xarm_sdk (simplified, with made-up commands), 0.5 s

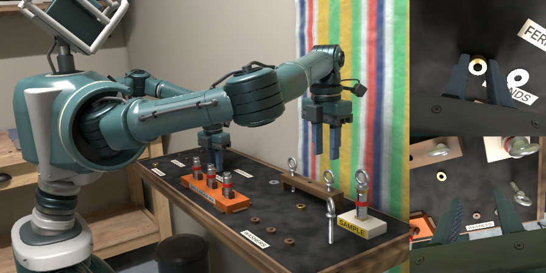R 504 -353 188, -1 0 -100, 0 -100 0, 40. L 478 126 30, 0 0 -100, 25 -97 0, 22. Base. Camera -151 -1025 484, 44 86 -25, 88 -48 -8
right.set_servo_cartesian([504.3, -353.1, 188.1, -180.0, 0.3, -0.2])
right.set_gripper_position(311)
left.set_servo_cartesian([477.8, 125.8, 30.0, 179.8, -0.1, 14.5])
left.set_gripper_position(171)
base.move(0.0, 0.0, 0.0)

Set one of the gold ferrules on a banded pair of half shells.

right.set_servo_cartesian([504.1, -353.2, 188.1, -180.0, 0.3, -0.2])
left.set_servo_cartesian([435.7, 98.6, 101.4, 179.8, -0.1, 14.5])
left.set_gripper_position(153)
base.move(-0.2, 0.2, 0.0)
